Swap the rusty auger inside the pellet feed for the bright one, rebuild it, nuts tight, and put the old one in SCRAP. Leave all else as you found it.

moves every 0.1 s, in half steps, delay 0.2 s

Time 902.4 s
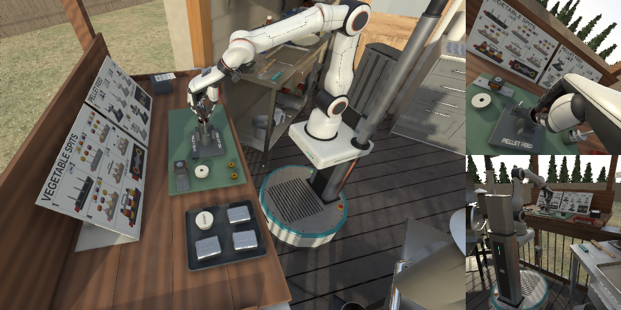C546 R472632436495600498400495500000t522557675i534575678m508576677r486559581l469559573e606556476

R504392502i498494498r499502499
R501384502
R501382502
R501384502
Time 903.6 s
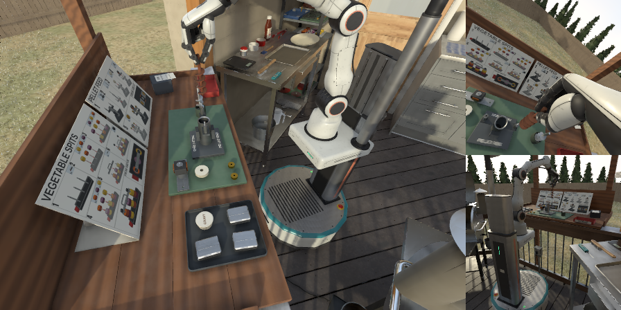C546 R471586461495600497400495500000t522557675i534576678m508575677r485561580l469560572e604556478

R493514613
R493514610
R491514611
R493512610
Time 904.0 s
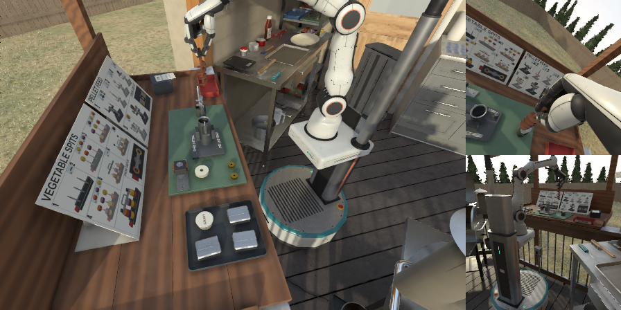C546 R469589485496600498400496500000t522557675i534576678m508575677r485561580l469560572e604556481

R494512612
R494514612
R493512610
R493512610
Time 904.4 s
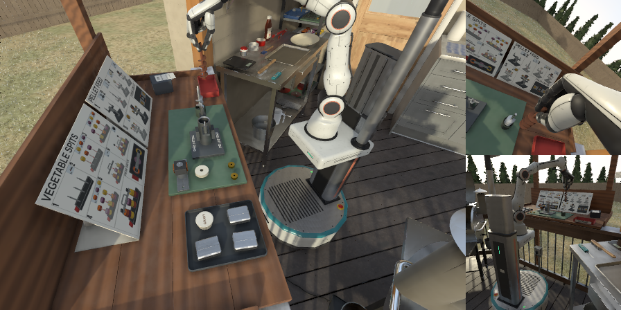C546 R467593510495600497400495500000t522557675i534576678m508575676r485561580l469560572e598558486

R493514610
R493516610
R495518609
R495524606
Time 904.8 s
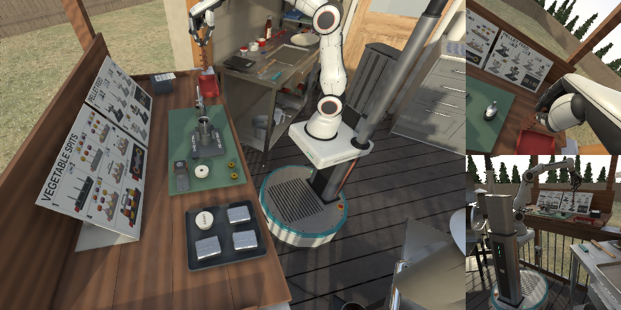C546 R465597537495600497400495500000t522557675i534576678m508575676r485561580l469560572e590561494

R495530603
R497538602
R498544598
R499552595
